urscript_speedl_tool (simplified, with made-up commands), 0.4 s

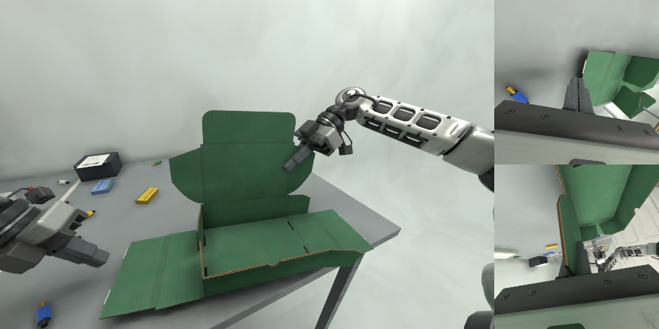R 105 188 376, -70 67 -24, 26 -7 -96, 3. L -280 298 199, 45 87 21, 85 -49 20, 0. Base. Head -25 27. Camera 358, 0 45 89, 100 0 0

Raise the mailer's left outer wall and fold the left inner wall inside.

right: speedl(in_tool([0.011, -0.016, -0.029, -0.19, -0.17, 0.16]), a=5)
right: rq_move(255)
left: speedl(in_tool([-0.006, -0.036, 0.052, -0.14, 0.00, -0.01]), a=5)
left: rq_move(243)
set_base([0.000, 0.000, 0.000])
set_head([0.00, 0.00])
